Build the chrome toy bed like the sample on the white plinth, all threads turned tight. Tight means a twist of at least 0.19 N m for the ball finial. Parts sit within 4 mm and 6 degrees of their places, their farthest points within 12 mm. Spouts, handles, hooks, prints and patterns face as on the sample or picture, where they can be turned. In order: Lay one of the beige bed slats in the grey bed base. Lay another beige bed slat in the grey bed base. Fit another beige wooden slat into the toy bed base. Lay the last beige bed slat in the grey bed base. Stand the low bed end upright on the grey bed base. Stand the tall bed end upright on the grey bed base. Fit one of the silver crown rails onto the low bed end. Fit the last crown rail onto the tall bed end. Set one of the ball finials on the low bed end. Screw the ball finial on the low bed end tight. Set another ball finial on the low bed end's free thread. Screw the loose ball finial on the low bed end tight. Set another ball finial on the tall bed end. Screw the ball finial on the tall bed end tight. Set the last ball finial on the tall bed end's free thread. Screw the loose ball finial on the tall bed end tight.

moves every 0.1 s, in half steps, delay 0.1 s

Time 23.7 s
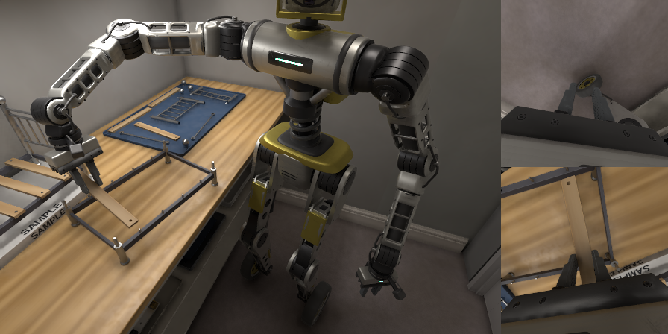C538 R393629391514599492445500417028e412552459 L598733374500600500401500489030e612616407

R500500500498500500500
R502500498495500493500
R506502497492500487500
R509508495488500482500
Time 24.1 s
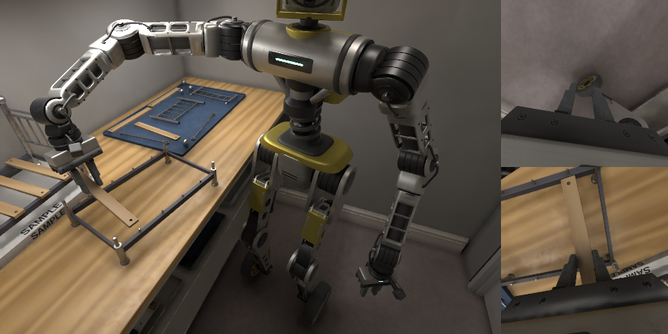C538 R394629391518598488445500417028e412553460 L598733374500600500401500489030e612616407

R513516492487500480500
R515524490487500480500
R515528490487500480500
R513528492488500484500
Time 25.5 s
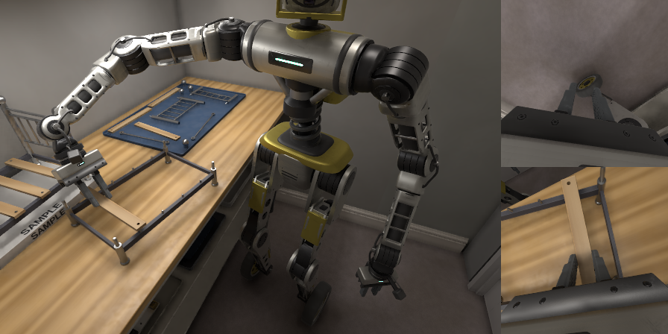C538 R399638388539589475445500417028e413563459 L598733374500600500401500489030e612616407

R500508500
R500508500
R500508500
R500508500
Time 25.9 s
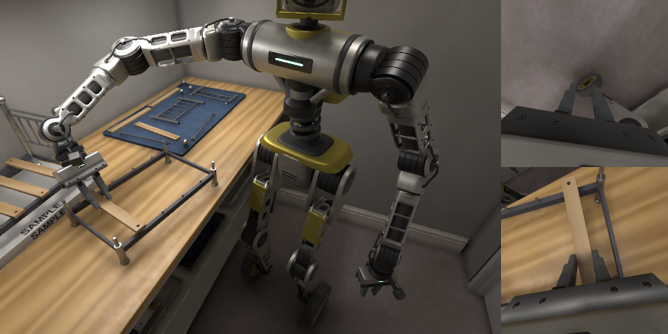C538 R399640388538589474444500417028e413564458 L598733374500600500401500489030e612616407

R500508500
R500510500
R500510500
R500510500
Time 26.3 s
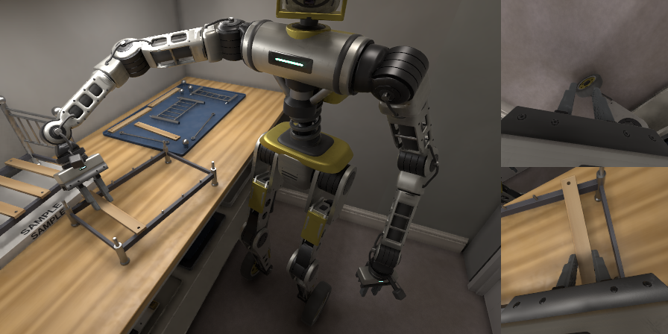C538 R399642388538589474444500417028e413565458 L598733374500600500401500489030e612616407

R500508500
R500508500
hold
R500500500
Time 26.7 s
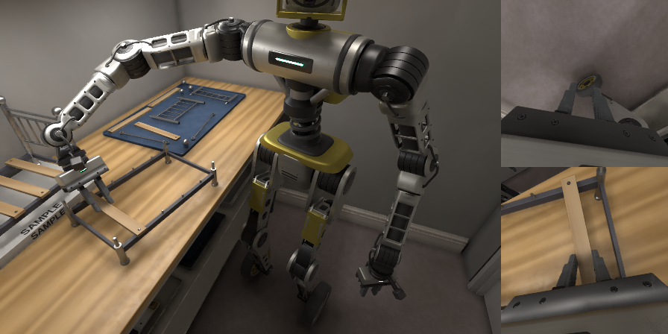C538 R399643388539589474444500417028e413565457 L598733374500600500401500489030e612616407

hold
hold
hold
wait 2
R500500502500500500511
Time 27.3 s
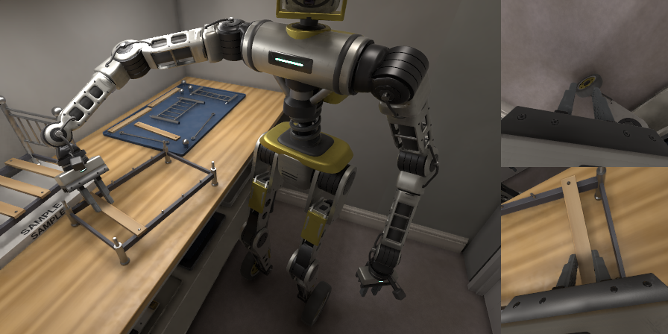C538 R399643388539589474444500417028e413565457 L598733374500600500401500489030e612616407

hold
hold
hold
R500498500
R506484503
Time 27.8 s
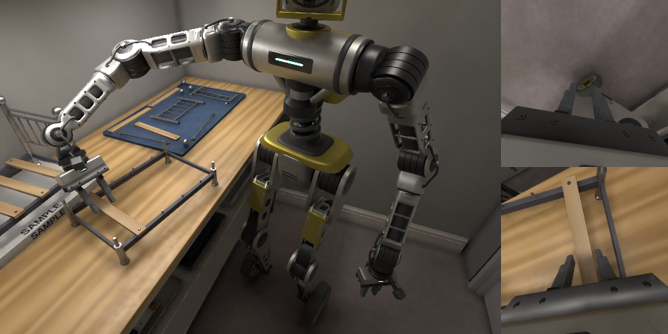C538 R399643388539589474444500417039e413565458 L598733374500600500401500489030e612616407

R517468510
R540464536504500503500
R558472564505498505500
R552482596509498507500
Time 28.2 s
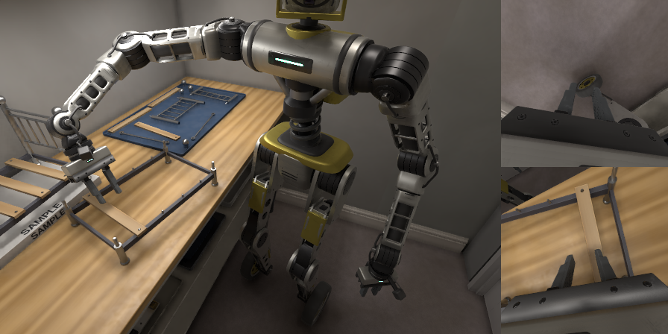C538 R406637396537590476444501417039e413559470 L598733374500600500401500489030e612616407

R537490618511498510500
R517498631513496512500
R500504635515496512500
R488506634513496512500
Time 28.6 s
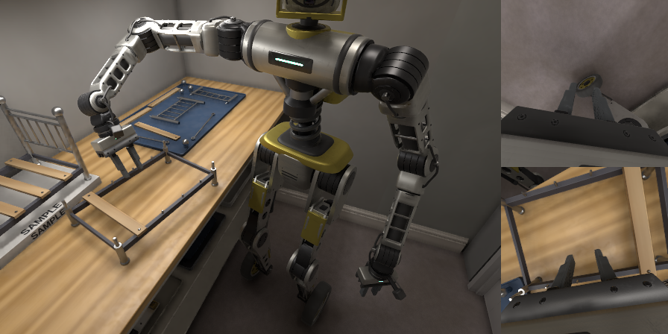C538 R411636423529595485446503416039e418556494 L598733374500600500401500489030e612616407

R480508633512496514500
R476508634510496513500
R472508631511496512500
R470508631508498513500e562498567
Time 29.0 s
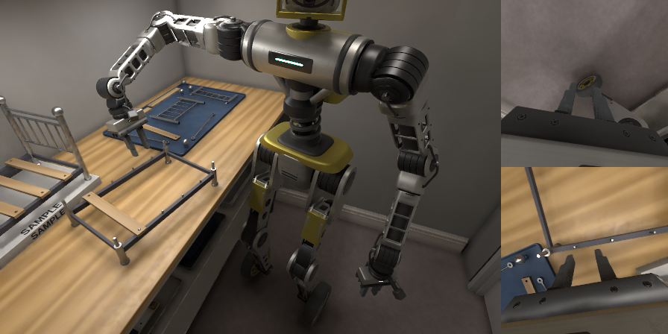C538 R406637452520598493448505415039e430555512 L598733374500600500401500489030e612616407

R469506629508498513500e566500565
R467506629506498513500e561500555
R467506629506498513500e558496546
R467504629506498515500e557494540
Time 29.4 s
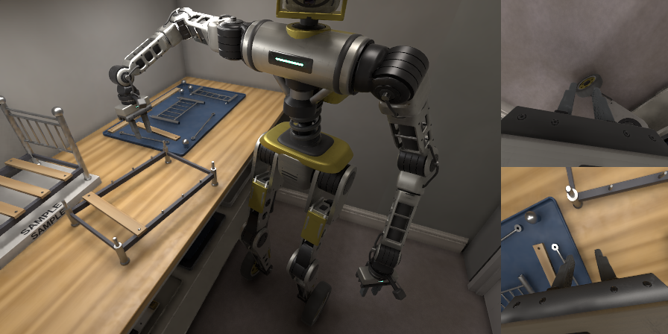C538 R399639481510600498448503414039e444555525 L598733374500600500401500489030e612616407

R469502629504498515500e554496533
R471502627503498510500e547498526
R474504618503500508500e532502516
R482510588e523502511
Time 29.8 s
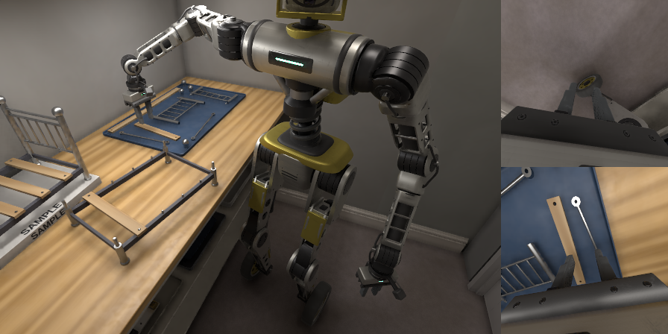C538 R393639508501600500449501414039e454554531 L598733374500600500401500489030e612616407

R490512557e508506503
R496508528
hold
R498500500
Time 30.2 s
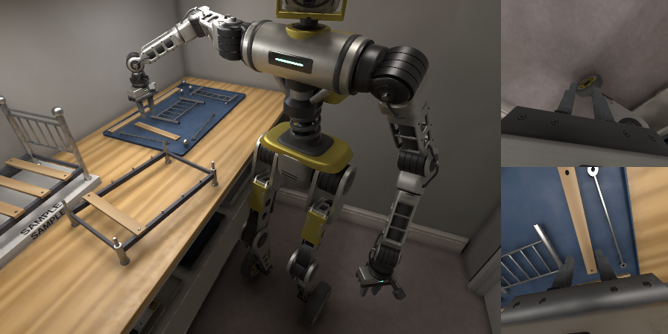C538 R392641516501600501449501414039e455555531 L598733374500600500401500489030e613616407

hold
hold
R500526498
R498554498498498502500
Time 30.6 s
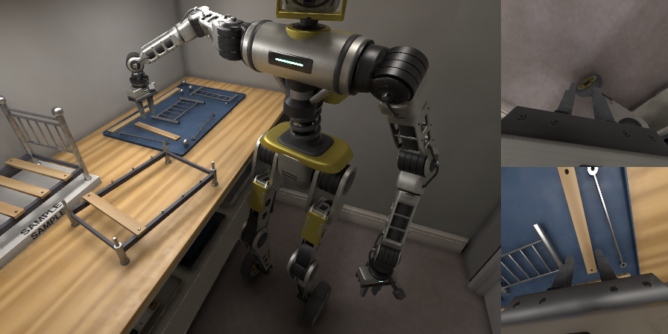C538 R392643516501600501449501414039e454555531 L598733374500600500401500489030e613616407

R496564499
R498560500
R500544500e485516490
R500526500
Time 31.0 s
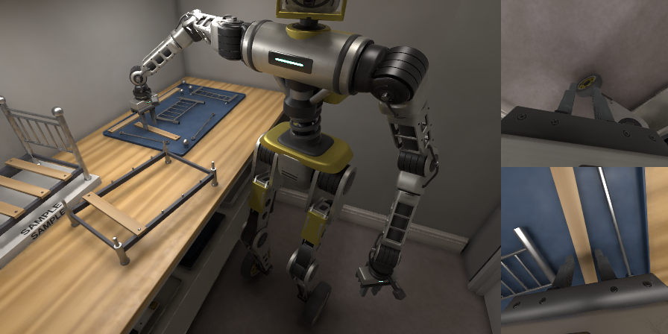C538 R392656516500600500449500414039e449559528 L598733374500600500401500489030e613616407

R500512500
hold
hold
R500500500500500500461
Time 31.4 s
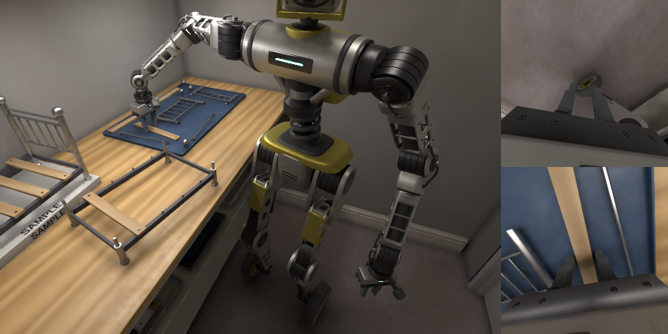C538 R392657516500600500449500414039e449559528 L598733374500600500401500489030e612616407

hold
hold
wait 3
R500472500
R500444498
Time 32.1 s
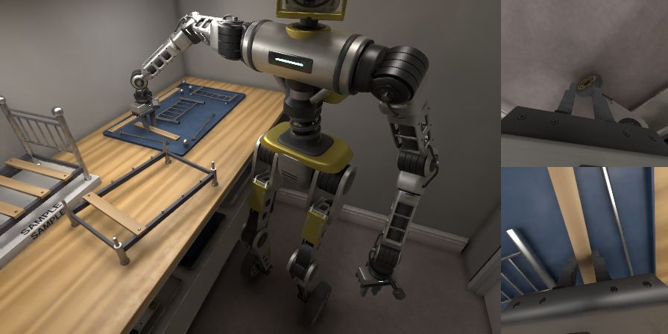C538 R392657516500600500450500414028e450559528 L598733374500600500401500489030e612616407

R504440488
R506450471500494500500
R512460439498478498500e509490505
R520466412498460498500e498496500
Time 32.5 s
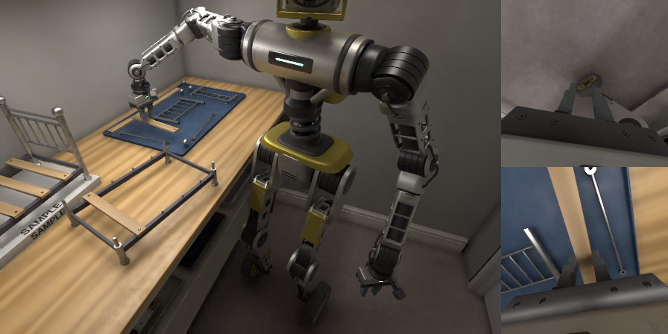C538 R393644511500600500453500412028e453555530 L598733374500600500401500489030e612616407

R521470404498444498500e489496494
R520474410496432497500e483496492
R519478416496428497500e479498489
R519478418496430497500e476500487
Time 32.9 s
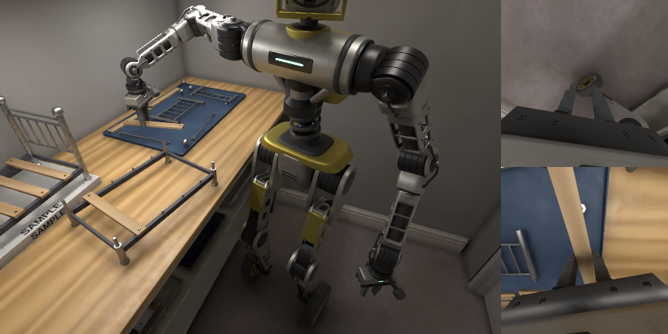C538 R397638491502600498496498400028e450554529 L598733374500600500401500489030e612616407

R519478418496430499500e474500484
R519480418496430499500e472502482
R521482418496430499500
R521484418496430499500
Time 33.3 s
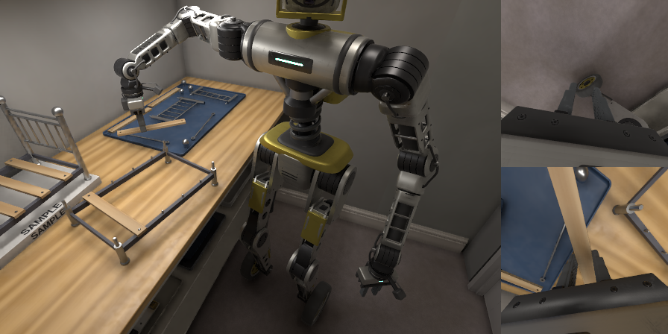C538 R401633473503600497548496412028e444554524 L598733374500600500401500489030e612616407

R523490418496430499500
R525494419496428501500
R525498419496428501500
R525502419498430502500
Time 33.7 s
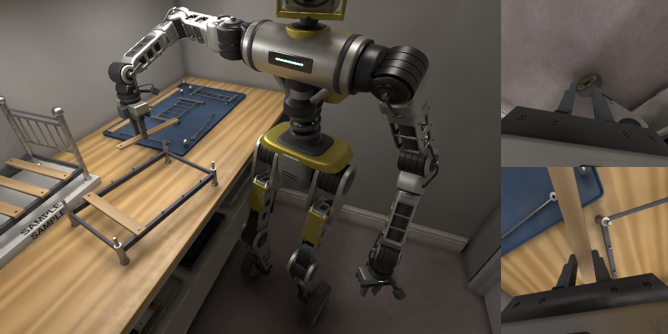C538 R406631455504600497587495451028e434554516 L598733374500600500401500489030e612616407

R525504417497430504500
R525506417497430504500
R525508417497430504500
R523508416497430504500
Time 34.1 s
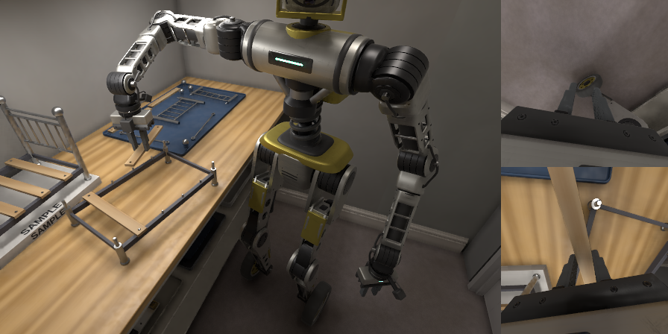C538 R412632437503600498600497502028e423555503 L598733374500600500401500489030e612616407

R523508416497430504500e458502422
R524508414499430504500
R522508412499430504500
R524512412502432502500
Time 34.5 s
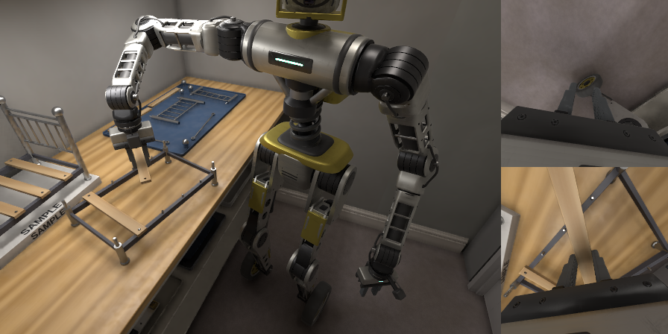C538 R417634418502600498584499554028e415556484 L598733374500600500401500489030e612616407

R527512407502442502500
R527512407500456502500
R519518432500474502500
R511522461
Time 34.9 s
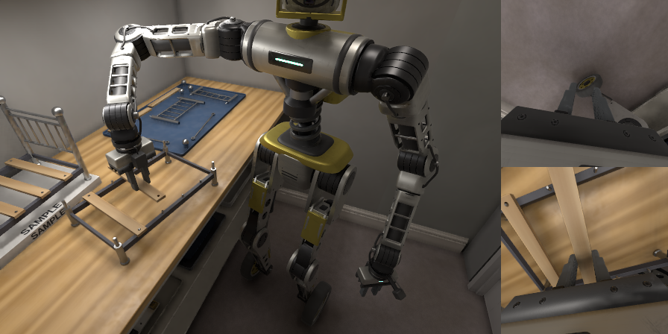C538 R422637398501600500557500582028e412559464 L598733374500600500401500489030e612616407

R504514484
R500504498498500500500
R500500502
hold
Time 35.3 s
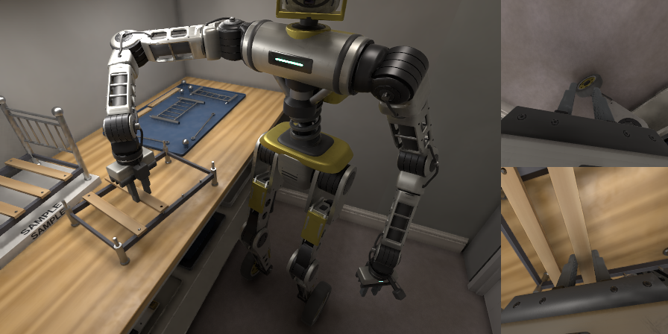C538 R423640395500600499555500583028e412560462 L598733374500600500401500489030e612616407

hold
R498502500
R498506500
R498508500500500502500
R498508500
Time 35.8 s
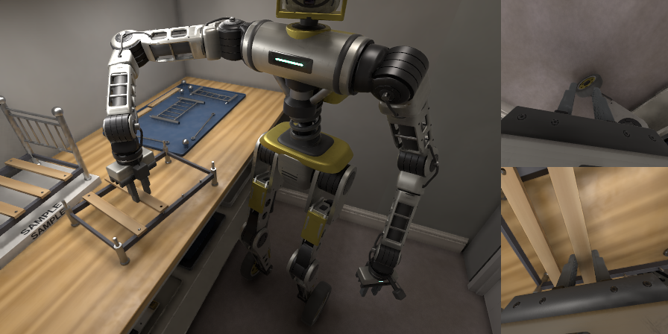C538 R422641395500600499555500583028e412560462 L598733374500600500401500489030e612616407

R500508500
R500508500
R500508502
R500510502
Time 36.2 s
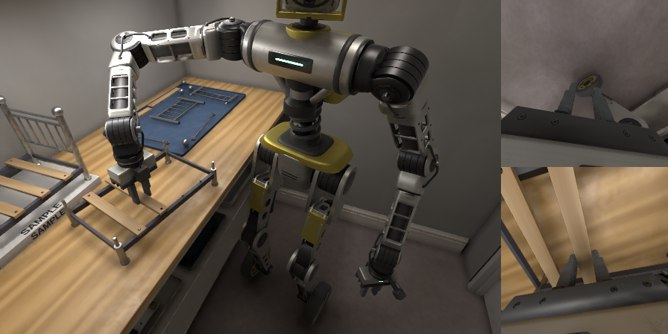C538 R422643395500600499555501583028e412561462 L598733374500600500401500489030e612616407

R500510500
R500508500
R500508500
R500508500
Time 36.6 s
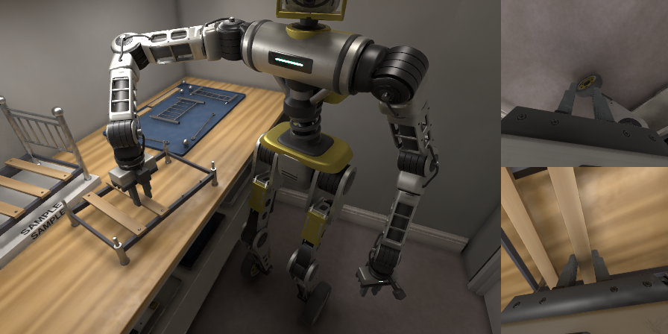C538 R422645395500600499555501583028e412562461 L598733374500600500401500489030e612616407

R500508500
R500500500
hold
hold
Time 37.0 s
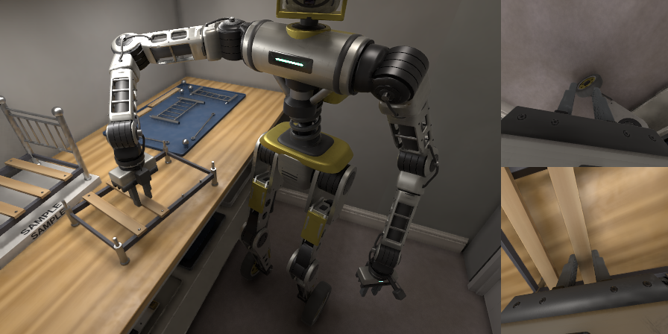C538 R422645395500600499555501583028e412562461 L598733374500600500401500489030e612616407

hold
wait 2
R500500500500500500511
hold
hold
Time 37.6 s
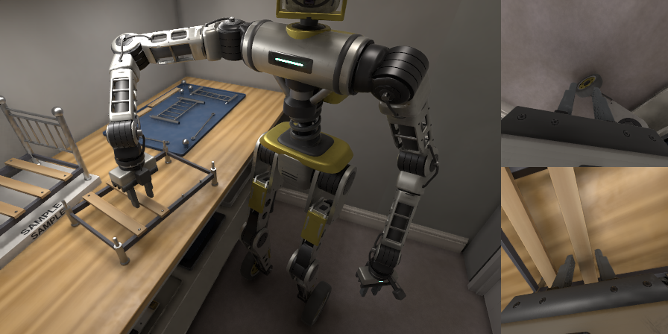C538 R422645395500600499555501583039e412562461 L598733374500600500401500489030e612616407

R500478500
R499450504500504500500
R502422516500518500500
R506406531502534500500
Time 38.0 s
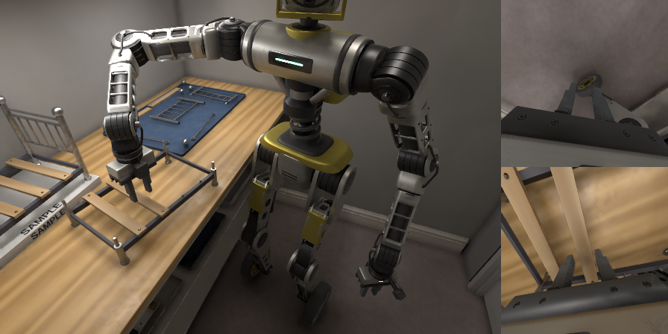C538 R423635397500600499560501580039e412558465 L598733374500600500401500489030e612616407

R505408539502550500500
R502420545502562498500
R500432546502566498500
R498442546502568500500
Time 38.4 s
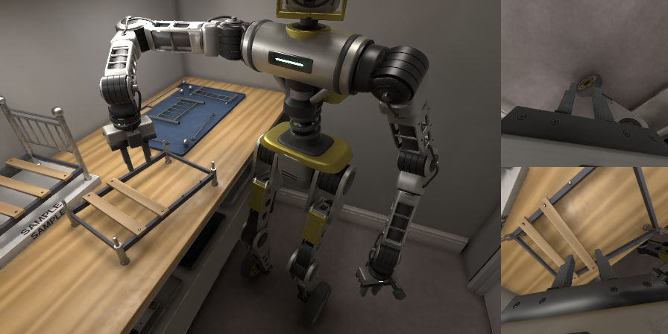C538 R423616406500600500588500547039e413552477 L598733374500600500401500489030e612616407

R496446546502568500500
R494448548502568500500e513484550
R489448549502566500500
R485450548502566500500
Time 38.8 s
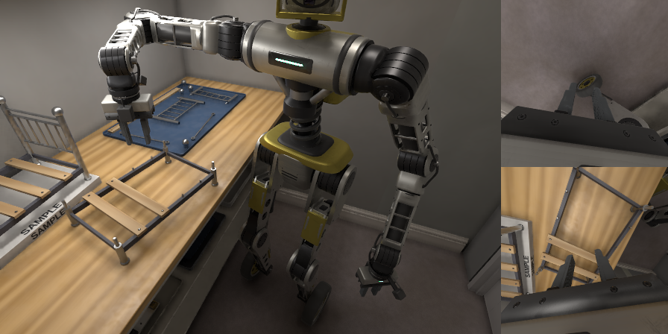C538 R422604416499600501600501498039e416550488 L598734374500600500401500489030e613616407

R481454548502566500500
R478458545502564500500
R481468538502552500500
R484476528502538502500
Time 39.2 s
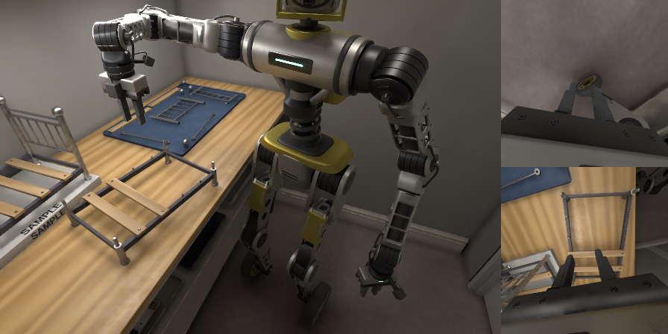C538 R418595426500600502588501453039e420550497 L598733374500600500401500489030e613616407

R490488517502522500500
R495496505500508500500
hold
hold
